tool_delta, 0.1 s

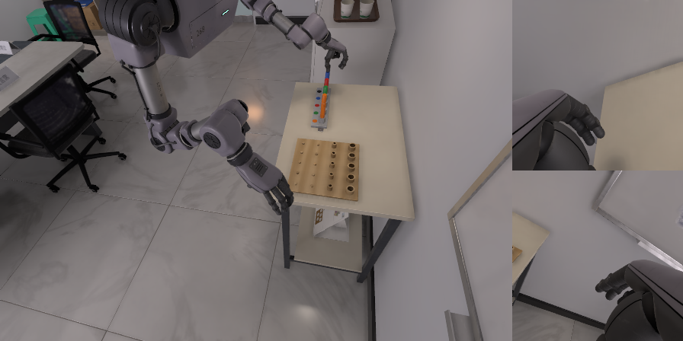R -25 606 422, 0 100 0, 88 0 -48, 96, tips 15 -12 123, 26 105 124, 5 106 125, -16 106 122, -40 102 103. L 282 679 1123, 1 100 0, -96 1 -29, 46, tips 15 -17 124, 23 -77 125, 5 -78 126, -11 -40 66, -27 -37 59. Base. Camera 849, -8 77 63, 100 10 0

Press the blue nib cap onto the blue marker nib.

R500499501500500500500 L495501515502499499499t500500500i500500500r500500499l500500500 B500500500
